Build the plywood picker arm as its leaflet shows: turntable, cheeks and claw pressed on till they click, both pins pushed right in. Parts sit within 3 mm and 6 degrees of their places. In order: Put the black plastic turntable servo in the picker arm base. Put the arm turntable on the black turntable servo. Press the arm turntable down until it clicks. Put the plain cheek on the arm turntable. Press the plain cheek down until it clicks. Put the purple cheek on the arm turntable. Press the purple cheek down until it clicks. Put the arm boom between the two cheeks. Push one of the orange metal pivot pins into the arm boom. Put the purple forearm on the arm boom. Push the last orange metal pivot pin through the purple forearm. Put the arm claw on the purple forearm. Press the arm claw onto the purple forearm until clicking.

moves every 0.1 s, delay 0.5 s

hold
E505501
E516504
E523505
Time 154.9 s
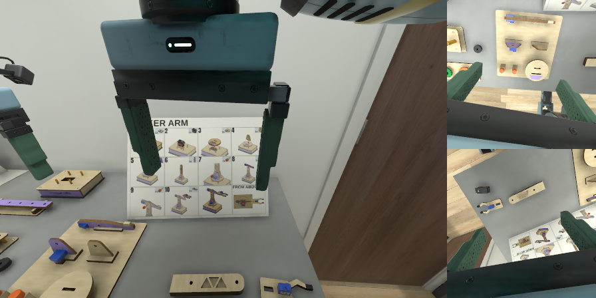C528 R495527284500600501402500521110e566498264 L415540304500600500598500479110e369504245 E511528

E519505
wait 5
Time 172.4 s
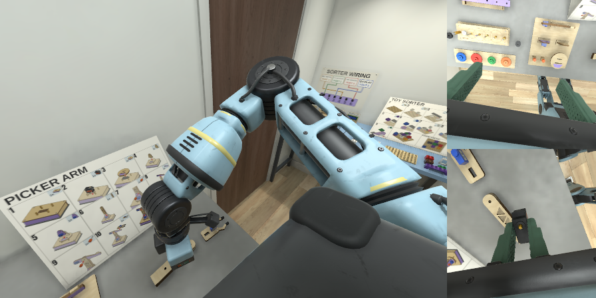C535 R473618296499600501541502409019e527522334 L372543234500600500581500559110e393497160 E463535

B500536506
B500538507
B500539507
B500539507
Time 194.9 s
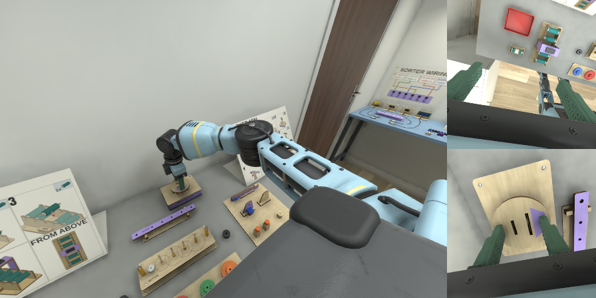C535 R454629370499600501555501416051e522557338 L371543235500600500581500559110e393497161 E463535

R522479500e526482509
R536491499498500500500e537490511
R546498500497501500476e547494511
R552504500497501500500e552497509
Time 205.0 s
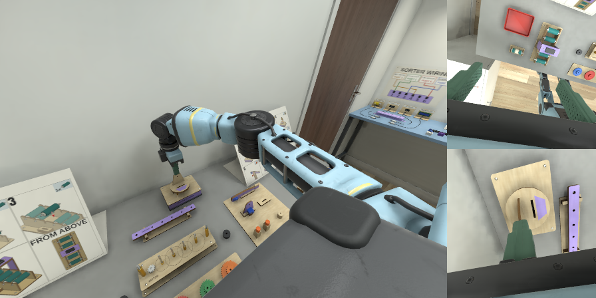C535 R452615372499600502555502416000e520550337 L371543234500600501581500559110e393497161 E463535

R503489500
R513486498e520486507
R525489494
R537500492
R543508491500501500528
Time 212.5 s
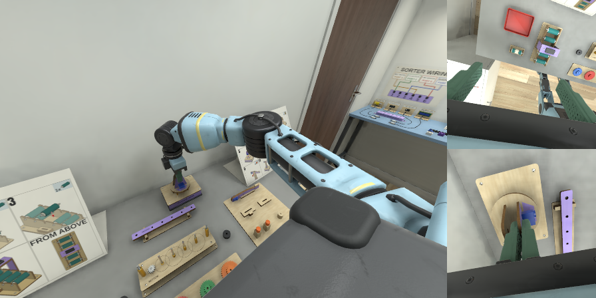C535 R455620367500600501555501417003e526551339 L371543234500600500581500559110e393497160 E463535

R500488500
R500482500
R500485500e500489500
R500492500
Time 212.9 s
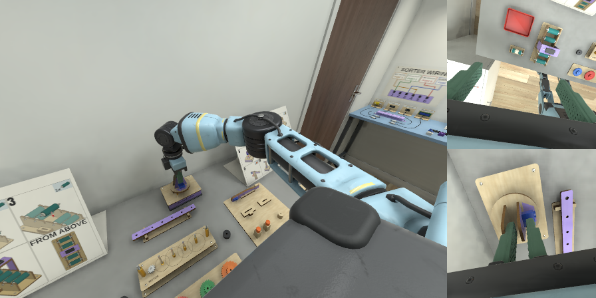C535 R456620367500600501555501417015e526551339 L372543234500600500581500559110e393497160 E463535

hold
hold
R500500500500500500484
hold
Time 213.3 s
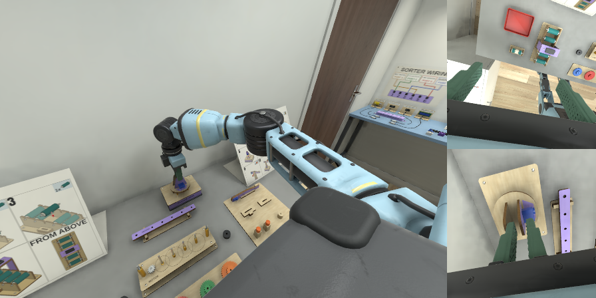C535 R455615367500600501555501417015e527548339 L372543234500600500581500559110e393497160 E463535

hold
hold
hold
R500502500
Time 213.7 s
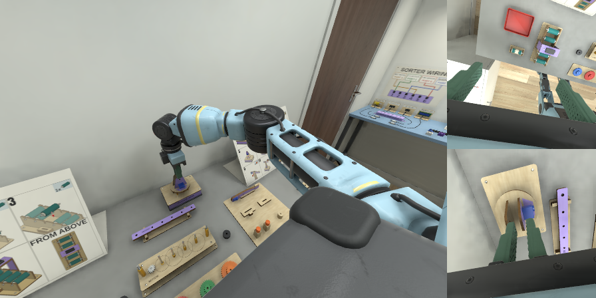C535 R455614367500600501555501417010e527547339 L371543234500600500581500559110e393497160 E463535

R500505500
R500507500
R500508500
R500510500
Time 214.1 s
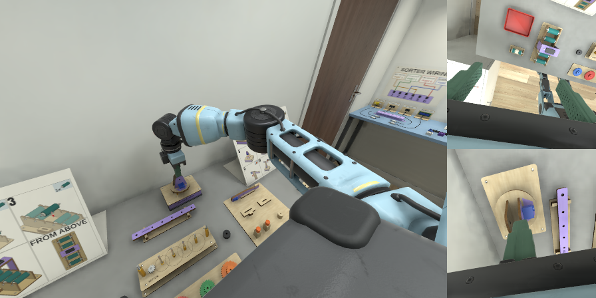C535 R455614367500600501555501417000e527547339 L371543234500600500581500559110e393497160 E463535

R500512500
R501513500
hold
hold
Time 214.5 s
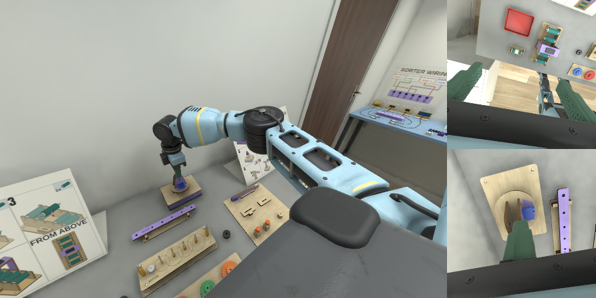C535 R455615368500600501555501417000e526548339 L371543234500600501581500559110e393497160 E463535

R500502500
R500492500500500500500
R500484500
R500480500
R501487499
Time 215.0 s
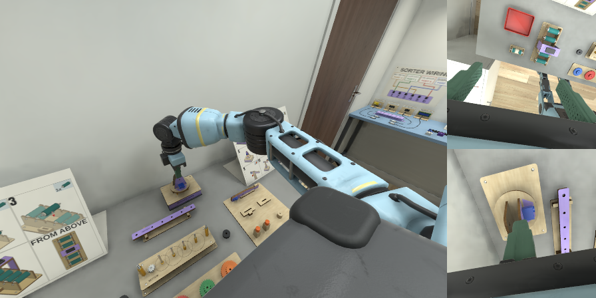C535 R455615368499600502555502417000e526549340 L371543235500600500581500559110e393497161 E463535

R500492500
hold
hold
R500500500
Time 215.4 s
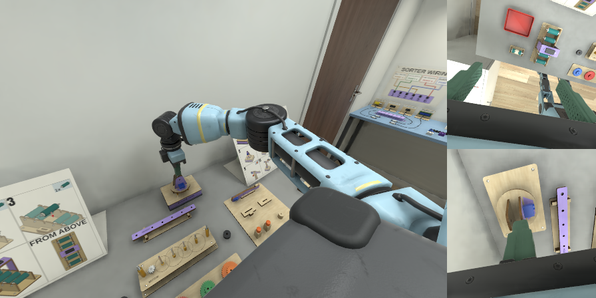C535 R455609367499600502555502417000e528546340 L372543234500600501581500559110e393497160 E463535

hold
hold
B500497500
B499491499
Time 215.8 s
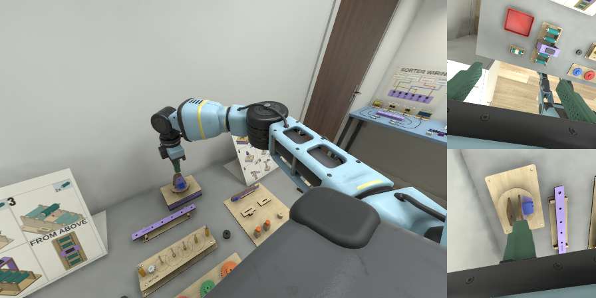C535 R456608367499600502555502417000e528545339 L371543234500600500581500559110e393497160 E463535

B498485499
B498479499
B498474498
B497471498
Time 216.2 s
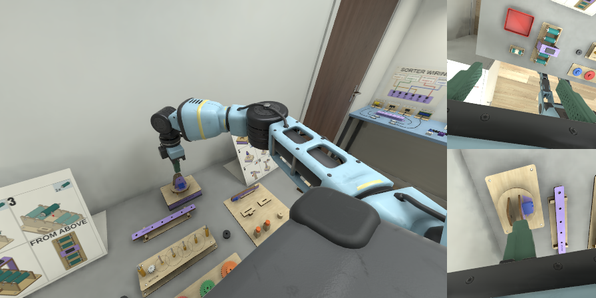C535 R456608367499600502555502417000e528545339 L372543234500600501581500559110e393497160 E463535

B497468498
B497466498
B497466498
B496466498
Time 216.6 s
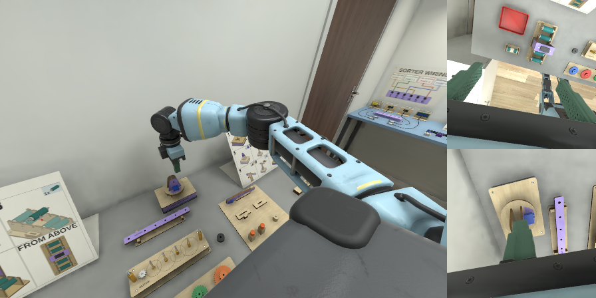C535 R455608367499600502555502417000e528545340 L371543234500600501581500559110e393497160 E463535

B497468498
B497471498
B498475498
B498480499
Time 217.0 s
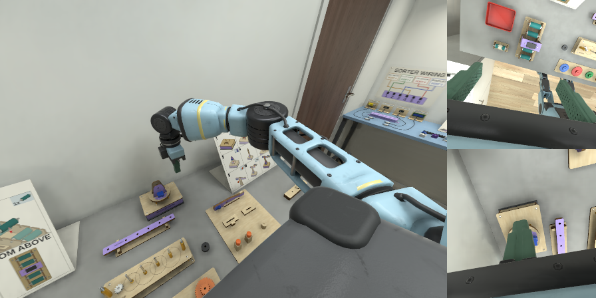C535 R455608367499600502555502417000e526545338 L371543234500600500581500559110e391497159 E463535

B498485499
B499491499
hold
hold
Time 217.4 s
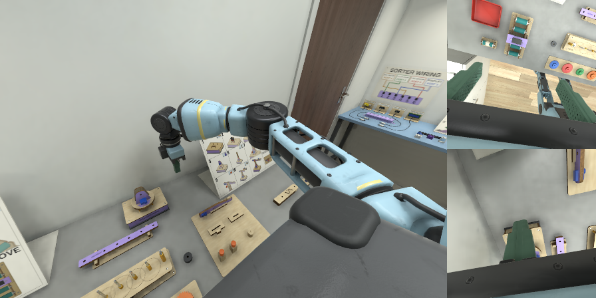C535 R455608367499600502555502417000e527545339 L371543234500600500581500559110e393497160 E463535

R498499499500500500540
R500493500500500500540
R503483501500501500540
R508469501499503499539
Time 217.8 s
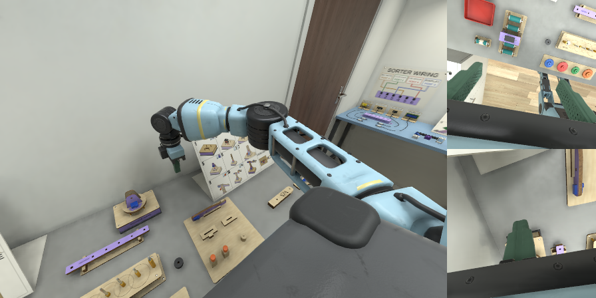C535 R455608367499600502555502417000e527545339 L371543234499600500581500559110e393497160 E463535

R515459499497506498500
R529459498494513496500
R545467499491520493500e528482504
R555481498488524492500
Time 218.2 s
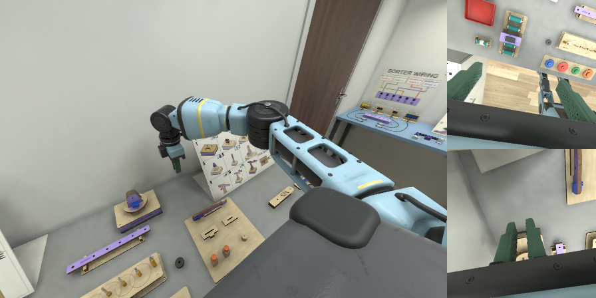C535 R456602367499600501554501416036e528543339 L371543234500600500581500559110e393497160 E463535

R560494498487526491500
R562506497487528490500
R560512496486529490500
R557518495485532489500e540511501
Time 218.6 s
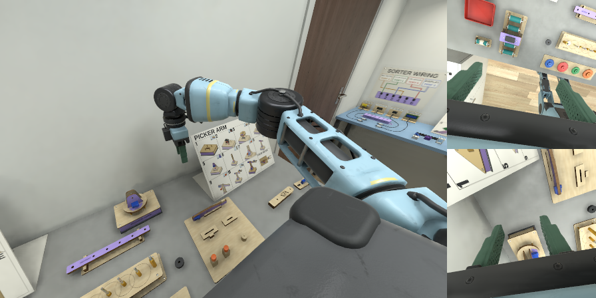C535 R471586367505599491533489406053e537536341 L371543234500600501581500559110e393497160 E463535

R552522494484534488500
R543525494483536488500
R533528494483536488500
R523532493483535488500
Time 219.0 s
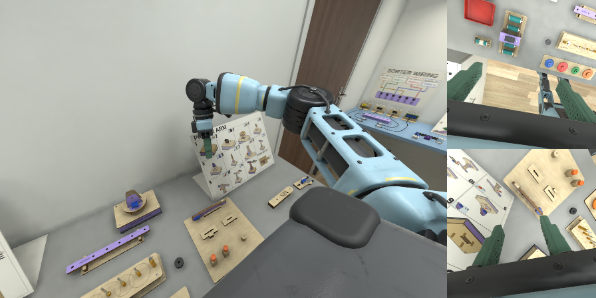C535 R495588365509595470494471405053e556538343 L371543234500600500581500559110e393497160 E463535

R517534493483535488500e516519497
R519532496484536488500e519517496
R526530499484536488500e524517493
R535526502484536489500e529515489
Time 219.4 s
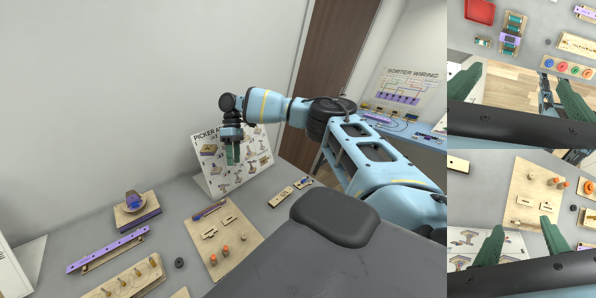C535 R515601362499581441436454438053e570545342 L371543234500600501581500559110e393497160 E463535

R543523504484535489500e532512487
R550518506485533489500
R552515508486531490500
R554512510487529491500
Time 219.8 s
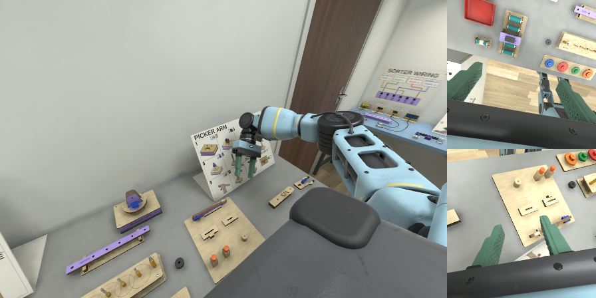C535 R526615361475566429409460494053e579553340 L372543234500600501581500559110e393497160 E463535

R555513510487528491500
R550513509488526491500
R544514508490522492500
R526515503494514495500e506514493
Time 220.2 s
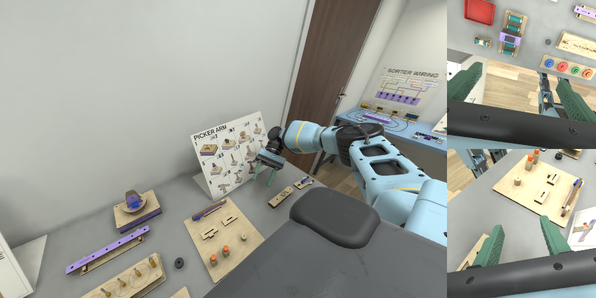C535 R548622364449556434415479548053e593558334 L372543234500600501581500559110e393497160 E463535

R509514499497507498500e504512495
R501508498e501506498
hold
hold
